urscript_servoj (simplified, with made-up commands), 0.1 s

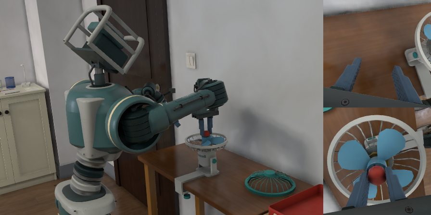R joints 99 1 -101 66 -77 84 156, 507 43 191, 0 0 -100, -100 5 0, 29. L joints 39 59 -32 121 -118 78 20, 486 249 193, 52 -24 -82, -42 -91 0, 56. Torso joints 367. Base. Camera -433 -1238 717, 48 84 -25, 86 -51 -7
right: servoj([1.7290, 0.0191, -1.7652, 1.1573, -1.3469, 1.4635, 2.7289])
right: rq_move(188)
left: servoj([0.6810, 1.0365, -0.5649, 2.1097, -2.0555, 1.3556, 0.3545])
left: rq_move(126)
set_torso([0.367])
set_base([0.000, 0.000, 0.0000])

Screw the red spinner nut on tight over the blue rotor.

right: servoj([1.7127, 0.0167, -1.7433, 1.1503, -1.3709, 1.4771, 2.3028])
right: rq_move(154)
